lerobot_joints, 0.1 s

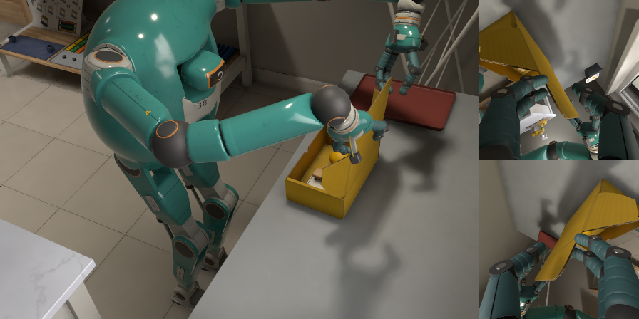R joints 91 51 -57 67 -69 75 5, 614 -100 1070, 13 60 -79, -84 -35 -40, 38, tips 0 -28 146, 12 30 147, -12 24 146. L joints 91 47 -51 58 -70 82 -2, 623 104 1077, 8 -62 -78, 82 -40 40, 35, tips 0 28 145, 12 -24 146, -12 -25 146. Torso joints 470. Base. Camera 836 -963 1835, -39 62 -68, 88 47 -8
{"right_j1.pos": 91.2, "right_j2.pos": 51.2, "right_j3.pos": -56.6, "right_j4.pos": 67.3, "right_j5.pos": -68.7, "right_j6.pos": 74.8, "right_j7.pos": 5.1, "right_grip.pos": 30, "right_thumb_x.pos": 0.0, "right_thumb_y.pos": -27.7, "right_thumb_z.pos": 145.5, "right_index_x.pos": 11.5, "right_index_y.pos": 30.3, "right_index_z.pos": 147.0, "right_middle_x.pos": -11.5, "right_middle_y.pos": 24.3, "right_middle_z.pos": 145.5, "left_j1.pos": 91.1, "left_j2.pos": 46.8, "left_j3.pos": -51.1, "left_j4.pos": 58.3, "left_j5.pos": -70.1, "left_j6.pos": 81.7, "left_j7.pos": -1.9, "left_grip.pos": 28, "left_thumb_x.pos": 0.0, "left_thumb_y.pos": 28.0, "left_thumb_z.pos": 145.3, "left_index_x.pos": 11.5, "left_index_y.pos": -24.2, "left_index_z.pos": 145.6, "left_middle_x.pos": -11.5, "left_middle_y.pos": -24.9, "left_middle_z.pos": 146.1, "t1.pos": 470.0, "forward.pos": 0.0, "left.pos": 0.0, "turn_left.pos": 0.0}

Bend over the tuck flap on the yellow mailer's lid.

{"right_j1.pos": 89.9, "right_j2.pos": 51.5, "right_j3.pos": -55.4, "right_j4.pos": 69.2, "right_j5.pos": -67.5, "right_j6.pos": 72.0, "right_j7.pos": 5.7, "right_grip.pos": 18, "right_thumb_x.pos": 0.0, "right_thumb_y.pos": -27.7, "right_thumb_z.pos": 144.9, "right_index_x.pos": 11.5, "right_index_y.pos": -2.7, "right_index_z.pos": 137.0, "right_middle_x.pos": -11.5, "right_middle_y.pos": 24.8, "right_middle_z.pos": 145.8, "left_j1.pos": 89.8, "left_j2.pos": 46.8, "left_j3.pos": -50.2, "left_j4.pos": 60.1, "left_j5.pos": -68.8, "left_j6.pos": 79.7, "left_j7.pos": -1.5, "left_grip.pos": 16, "left_thumb_x.pos": 0.0, "left_thumb_y.pos": 28.3, "left_thumb_z.pos": 145.4, "left_index_x.pos": 11.5, "left_index_y.pos": -7.2, "left_index_z.pos": 143.5, "left_middle_x.pos": -11.5, "left_middle_y.pos": -26.1, "left_middle_z.pos": 146.1, "t1.pos": 470.1, "forward.pos": 0.1, "left.pos": 0.0, "turn_left.pos": 0.0}
